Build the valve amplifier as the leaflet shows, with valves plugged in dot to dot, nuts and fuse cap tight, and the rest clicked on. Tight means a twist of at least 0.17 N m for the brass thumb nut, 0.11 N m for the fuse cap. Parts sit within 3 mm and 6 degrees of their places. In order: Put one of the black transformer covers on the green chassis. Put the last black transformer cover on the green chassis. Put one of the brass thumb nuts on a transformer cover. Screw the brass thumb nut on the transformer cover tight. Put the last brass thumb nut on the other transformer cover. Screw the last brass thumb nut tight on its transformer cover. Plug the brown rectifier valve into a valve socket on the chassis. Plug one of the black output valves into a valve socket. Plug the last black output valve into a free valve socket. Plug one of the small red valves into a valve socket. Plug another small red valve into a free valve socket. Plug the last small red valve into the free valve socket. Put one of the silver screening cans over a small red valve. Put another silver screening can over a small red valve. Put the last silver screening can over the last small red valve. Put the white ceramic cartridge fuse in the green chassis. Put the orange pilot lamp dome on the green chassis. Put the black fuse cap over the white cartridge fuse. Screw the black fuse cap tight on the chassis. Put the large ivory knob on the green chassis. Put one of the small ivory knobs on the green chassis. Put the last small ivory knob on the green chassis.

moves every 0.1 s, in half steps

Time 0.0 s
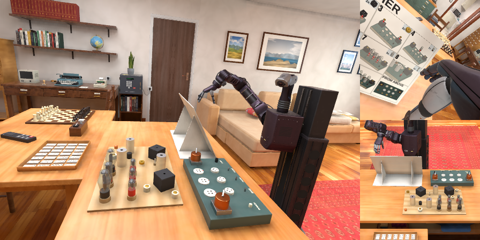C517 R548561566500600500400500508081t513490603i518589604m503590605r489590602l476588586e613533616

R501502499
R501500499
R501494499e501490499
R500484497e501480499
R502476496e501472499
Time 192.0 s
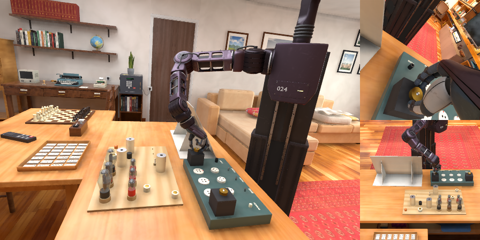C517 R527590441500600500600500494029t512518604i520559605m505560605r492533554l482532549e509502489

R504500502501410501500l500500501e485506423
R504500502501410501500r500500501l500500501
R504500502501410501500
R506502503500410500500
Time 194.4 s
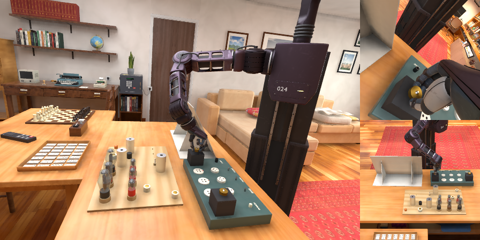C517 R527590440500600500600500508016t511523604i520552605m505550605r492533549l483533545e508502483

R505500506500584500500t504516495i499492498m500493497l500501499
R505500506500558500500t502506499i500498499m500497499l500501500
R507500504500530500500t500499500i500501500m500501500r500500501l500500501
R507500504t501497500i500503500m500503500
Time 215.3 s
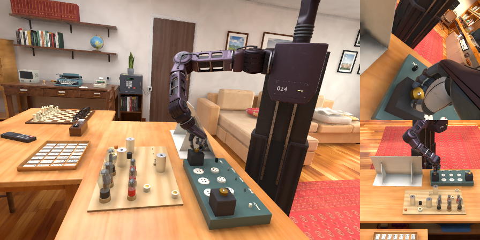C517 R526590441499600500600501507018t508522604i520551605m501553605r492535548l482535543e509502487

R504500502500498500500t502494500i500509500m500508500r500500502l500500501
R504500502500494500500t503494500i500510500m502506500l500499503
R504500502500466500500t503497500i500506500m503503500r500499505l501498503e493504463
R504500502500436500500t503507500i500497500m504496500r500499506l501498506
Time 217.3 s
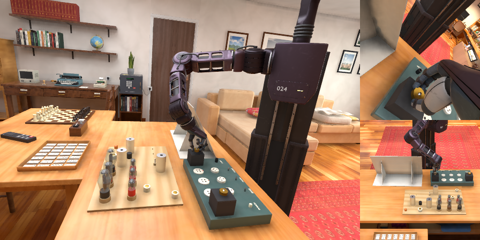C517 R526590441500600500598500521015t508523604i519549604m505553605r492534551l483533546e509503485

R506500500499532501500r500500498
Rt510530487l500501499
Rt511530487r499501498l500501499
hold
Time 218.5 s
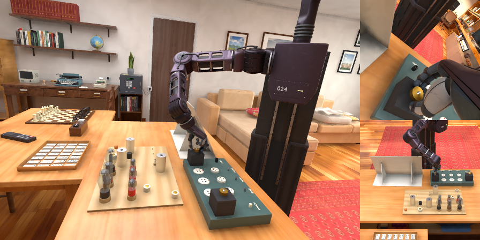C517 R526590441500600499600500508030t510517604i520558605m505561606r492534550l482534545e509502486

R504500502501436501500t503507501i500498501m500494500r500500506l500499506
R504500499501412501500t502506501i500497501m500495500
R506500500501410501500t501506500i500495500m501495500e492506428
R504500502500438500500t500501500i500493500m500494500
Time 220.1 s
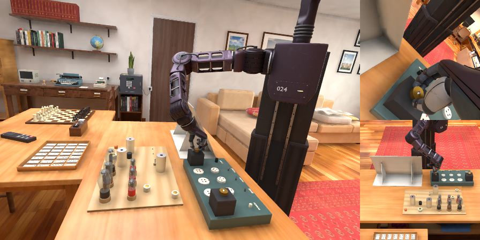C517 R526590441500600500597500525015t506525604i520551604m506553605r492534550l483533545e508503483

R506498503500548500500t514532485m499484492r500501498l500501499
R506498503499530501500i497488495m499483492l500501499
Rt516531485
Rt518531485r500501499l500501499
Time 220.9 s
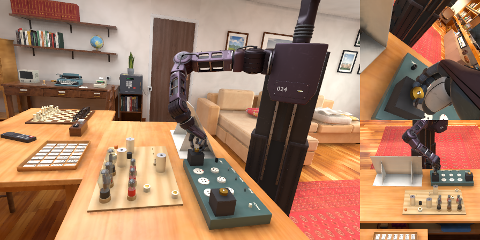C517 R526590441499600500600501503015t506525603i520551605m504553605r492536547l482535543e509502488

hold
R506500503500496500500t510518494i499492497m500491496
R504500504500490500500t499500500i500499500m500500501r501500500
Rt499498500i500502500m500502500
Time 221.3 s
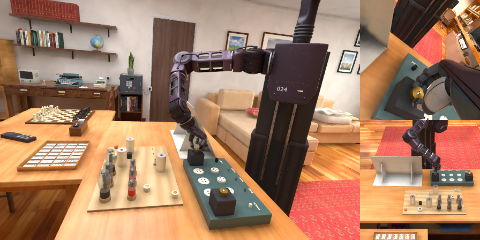C517 R526590441500600500600500506016t506524604i520552605m504553605r491536547l482535542e509502487

Rt500497500i500504500m500504500
R504500502t503493500i500508500m500508500r500499502l500499501
R504500502500494500500t506493500i500507500m501507500r500497503l500498504
R504500502500466500500t505497500m501503499r500498505l500499503e493504463
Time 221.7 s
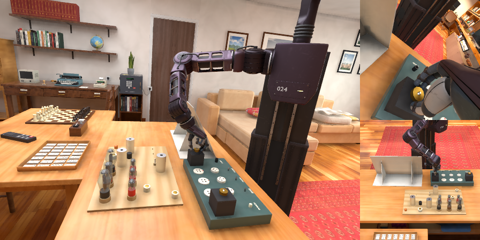C517 R526590441500600499600500508030t508517604i520559605m504561606r492535549l482534544e509502487

R506500500501436501500t504507501i500496501m501495500r499499507l501499506
R504500499501414501500t502506500i500496500m501495500
R504500499500410500500t502505500i500495500m500496500e492506428
R504500502500438500500t501500500i500494500m500495500r500500501
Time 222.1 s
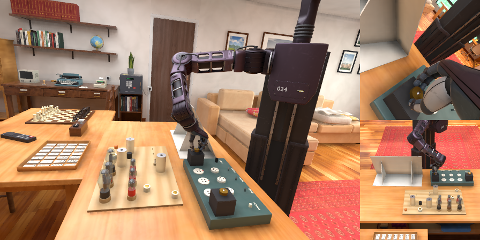C517 R526590441500600499582500557022t512521604i520556605m505557605r491534555l482533550e507503476

R504500502m500495500
Ri500494500m500495500
Rt500507499i499496499m500498499
Rt502520494i498492497m500493496r500500498l500500499
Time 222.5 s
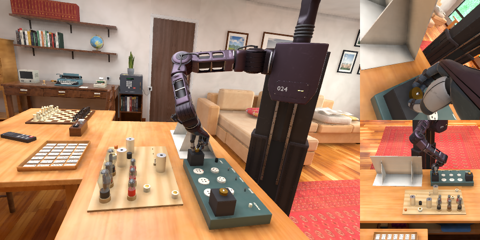C517 R526590441500600499575501566019t513521605i520551606m505553606r491534556l482533550e507503474

R503502500501504501500t503531487i497487494m499487493l500500498
R504502502500520500500t504532485i497484493m499485492r500500497
R506500503500538500500t503532486i497483493m499484493l501500498
R507500502500548500500t504531486m499483492r500500498l501500498
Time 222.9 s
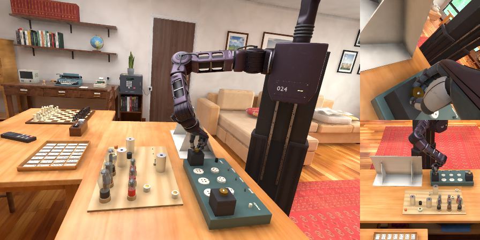C517 R526590441500600499581500559016t512524604i519551605m505554605r492533553l482533548e507503476

R507500502500550500500r500500498
R507500499499550501500t509532485i499485494r500500498l500500498
R507500499499552501500
R507500499500552500500r500500498l500500498
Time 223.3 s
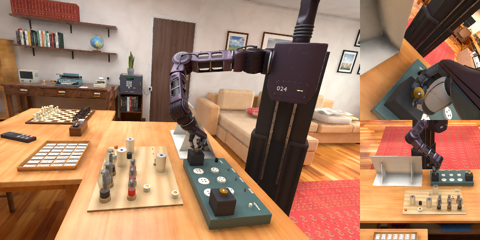C517 R526590441499600500597501525013t506525603i521549605m502553605r492533551l482533545e508503483

R507500502500548500500
R506498500500532500500t514531486r500501498l500501499
R507498499t516531486l500501499
Rt518531485
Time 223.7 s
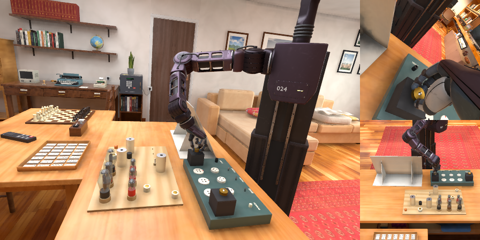C517 R526590441500600500600500504012t503525603i521547604m502553605r492534549l482534544e509502487

hold
Rt519532485r500501499l500501499
R507500499500500500500t511517495i497494497m501491496
R506500500500494500500t499500500i500499500m500499500r500500501l500500501
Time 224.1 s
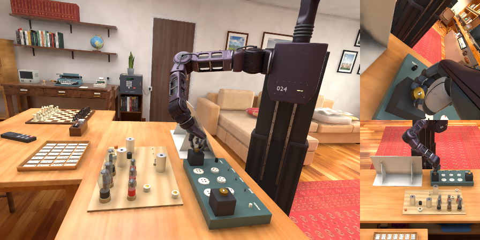C517 R526590441500600500600500504013t504525603i521547604m503553605r492535548l482535543e509502487

R506498500499492501500t499498500i500502500m500502500r500499501l500499501
Rt500497500i500504500m499504500
R504500499t504493500i501512500m500509500r500500502l500500501
Rt508493501i499513500m501507500r500500502l501499503
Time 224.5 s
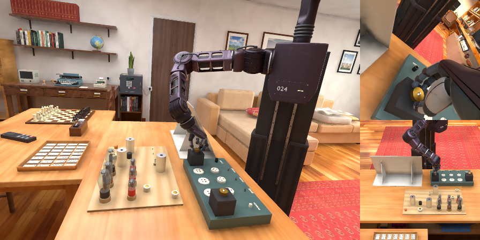C517 R526590441499600499600501507023t504521603i522553605m502558605r492534549l482534544e509502487

R504500502501482501500t507496501i498509500m502502500r500501504l500499502
R504500502501450501500t505500501i498503501m502499500r500500503l501498503e490506449
R504500499500422500500t503507501i499496501m502495500r500500504l500499504
R504500499500408500500m501495500
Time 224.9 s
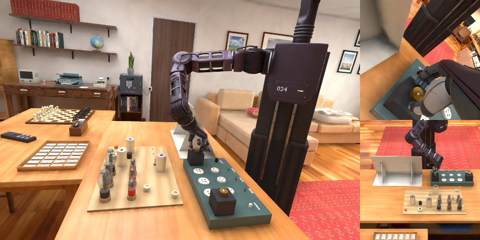C517 R526590441500600499593501536029t511518605i520561606m505560605r492534553l482532548e508503481

R506500500501424501500t501506500i500494500m501495500l500501502
R504500502501458501500i500493500m500495500e497502459
Rt500500499i500493500m500495500
R506500503500498500500i500493500m500497500
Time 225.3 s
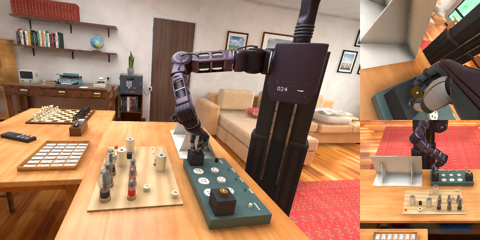C517 R526590441500600499575501566020t513522605i520553606m505554606r492534555l482533550e507503474

Rt500509498i499496499m500497499
Rt502523493i498492496m500492496r500500498l500500498
R503502500501510501500t504534486i497487494m499487493
R504500502500530500500t504535484i497484493m499485492r500500498l501500498
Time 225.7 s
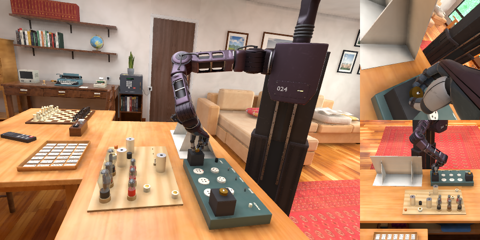C517 R526590441500600500576500564016t513524604i520551605m505553605r492534554l482533548e507503474

R506500503500544500500r500500498l501501498
R506500503500550500500r500500498
R507500502500550500500m499484492r500500498l500500498
R506500500500552500500t509533484i498486494m499483492r500500498l500500498
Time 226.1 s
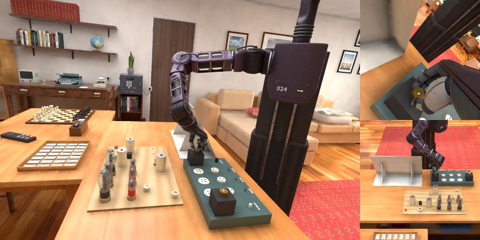C517 R526590441500600500593500537015t508524604i520550605m504554605r492534551l483534546e508503480

R507500502500552500500
R508498500500552500500t512532485r500500498l500500498
R508498500500542500500
Rt516532485r500501498l500501498
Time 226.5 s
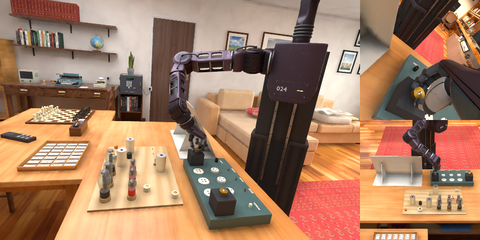C517 R526590441500600500600500505012t503526603i521548604m503554605r492534549l482534544e509502487

hold
Rt519532485
hold
Rt516525490i497491496m501486494r499501499
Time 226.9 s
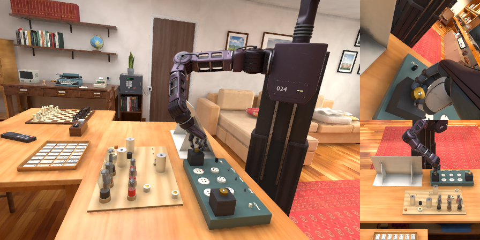C517 R526590441500600500600500503012t503526603i521548604m503554605r492535548l482535543e509502488

Rt506509498i499497499m501495498r500501500
R507496496t500499500i500501500m500501500r500499500
Rt500497500i500503500m499503500r500499500
Rt500496500i500505500m499505500
Rt505488500i501514500m500511500r500500503l500499503
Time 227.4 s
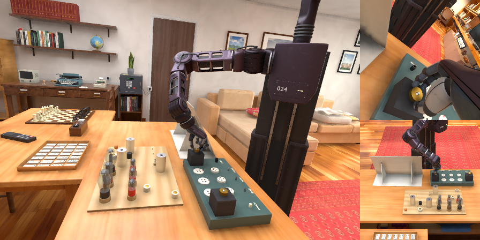C517 R527590441500600500600500503022t503521603i522553605m503558605r492535547l482535543e509502487

Rt507490501i499516500m501507500r500499503
Rt507494501i498510500r500499506l500499505
Rt505500501i498502500m501501500l500500503
Rl500500502
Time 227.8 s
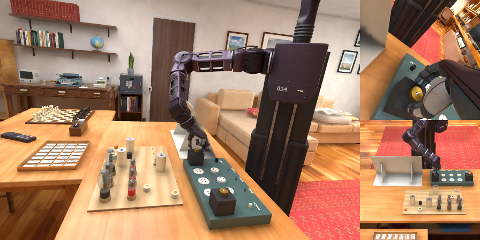C517 R526590441500600500600500502038t511514604i520565605m505565605r492533554l482534548e509502487

Rt502501500r500500502l500500501
Rl500500501
Rl501499502
hold
R503500503
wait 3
R493484496501504501500
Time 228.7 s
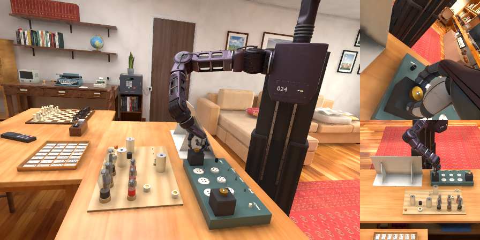C517 R526590441500600500600500502038t512514604i520564605m505565605r492533555l483533550e509502488

R479466489501510501500t500497500i500503500m500503500
R469462485500522500500
R467470482500532500500
R467480482500538500500
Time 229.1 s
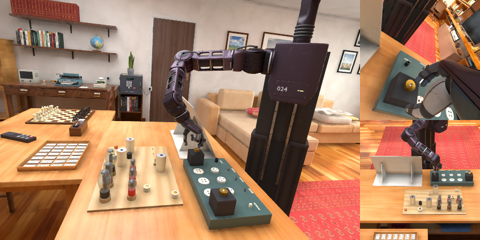C517 R520583438500600500599500489043t512512604i520567605m505567605r492533555l483533550e510500491

R465484481501540501500
R464486482500540500500
R462488481499540501500
R462490481499540501500
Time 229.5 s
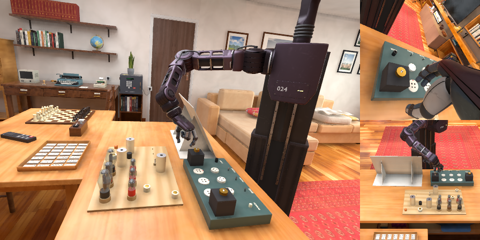C517 R512580434500600500592500462043t512511604i520567605m505568605r492533555l483533550e510500493

R462490481501540501500
R462490481501540501500
R462492481500540500500
R465490481500540500500
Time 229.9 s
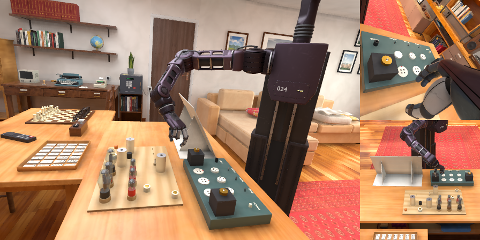C517 R503579429500600500578500437043t512511604i520567605m505568605r492533555l483533550e511499493

R465490481500540500500
R465490481501540501500
R464490482501540501500
R462490481500540503500
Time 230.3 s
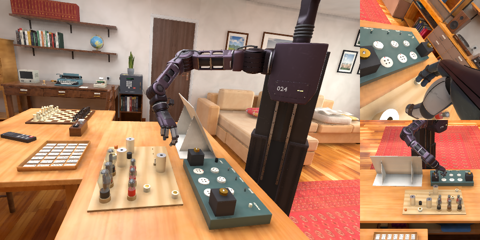C517 R496577426500600501561501420043t512511604i520567605m505568605r492533555l483533550e510499493

R464490479499540501500e489498474
R465490481500540500500
R465486481500540500500
R467488482501540501500
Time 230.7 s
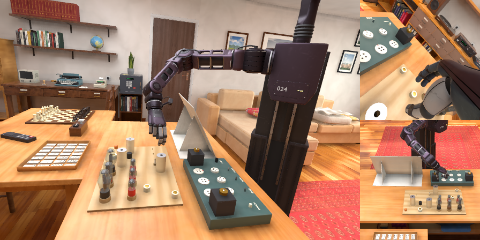C517 R486575421501600501533500406043t512511604i520567605m505568605r492533555l483533550e510498492

R465488481501540501500
R465488481501540501500
R465488481500540500500
R468488481500540500500
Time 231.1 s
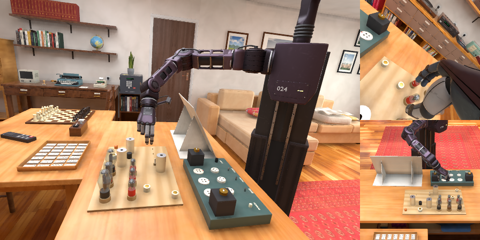C517 R478573416501600501505501400043t512511604i520567605m505568605r492533555l483533550e509498490

R468488481501540501500
R465488481500540503500
R468488481501540501500
R468486481500542500500
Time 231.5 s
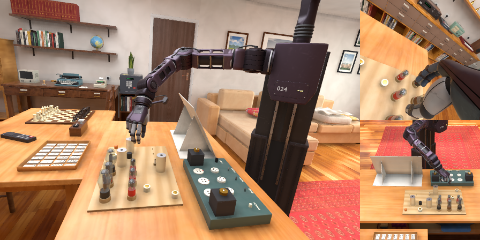C517 R469571412501600501478501402043t512511604i520567605m505568605r492533555l483533550e508497486

R468488481500542500500
R468488481501542501500
R471488481501540501500
R471488481501540501500
